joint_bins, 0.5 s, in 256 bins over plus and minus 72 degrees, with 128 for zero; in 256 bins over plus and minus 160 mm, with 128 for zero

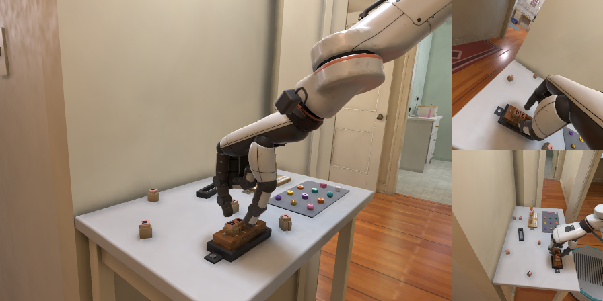R joints -49 9 123 -66 30 81, 478 384 63, 4 6 -100, 98 18 5, 14, tips 21 42 177, 22 92 178, 10 63 93, -14 59 83, -31 58 75. Torso joints 473. Camera 106 703 277, 78 -60 -21, -60 -80 3

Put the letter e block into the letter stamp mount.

131 142 99 133 157 132 41 128 127 128 128 129 128 128 127 135 128 128 133 128 128 132 128
